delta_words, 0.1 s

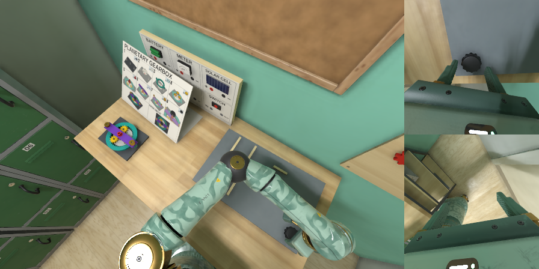R 497 589 -454, 0 100 0, 46 0 -89, 110. L 296 733 -33, 0 100 0, 78 0 62, 62. Camera 776, -4 89 45, 100 4 0

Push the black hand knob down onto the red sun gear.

R right 0 L left 1 down 2
